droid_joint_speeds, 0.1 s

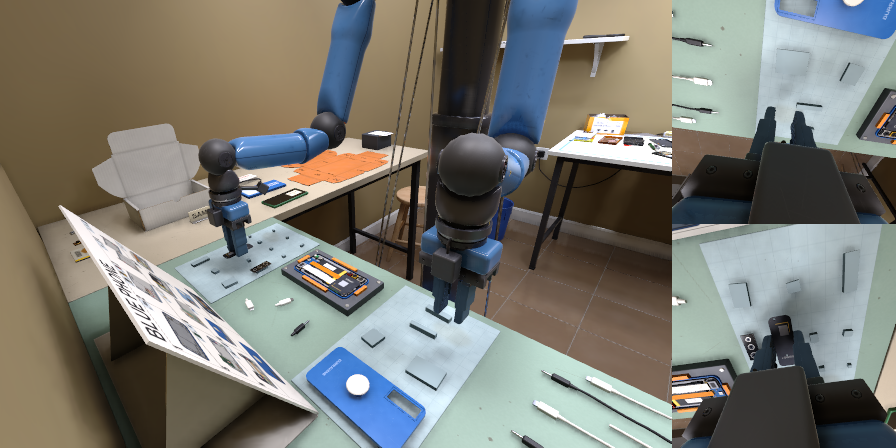R joints 0 16 81 0 -97 -2, 537 -220 854, 1 0 -100, 3 -100 0, 25. L joints 10 5 105 0 -110 -10, 451 282 903, 0 0 -100, -1 -100 0, 23. Torso joints 747. Base. Camera 834 442 1252, -61 -64 -46, -70 71 -6

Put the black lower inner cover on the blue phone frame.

[-0.53, -0.39, 0.55, 0.00, -0.16, 0.56, 0.79, 0.01, -0.01, 0.01, 0.00, 0.00, -0.01, 0.76, 0.000, 0.000, 0.000, 0.00]
